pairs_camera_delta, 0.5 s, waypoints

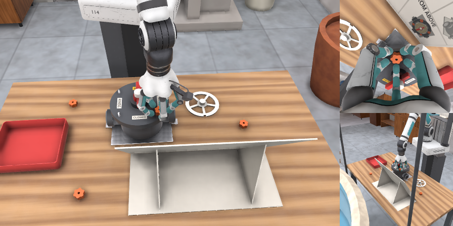R -30 -13 791, -1 65 76, -100 -8 6, 38, tips 0 -27 146, 26 -8 146, 16 22 146, -16 21 146, -26 -9 146. Camera 724, 1 -65 -76

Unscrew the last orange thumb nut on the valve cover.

position x=+0 y=+2 z=+3 rotation rx=-0.3 ry=+18.3 rz=+21.1 grip=-27 thumb thumb_x=+0 thumb_y=+7 thumb_z=-1 index index_x=-9 index_y=+3 index_z=-2 middle middle_x=-5 middle_y=-7 middle_z=-2 ring ring_x=+5 ring_y=-7 ring_z=-2 little little_x=+9 little_y=+3 little_z=-2
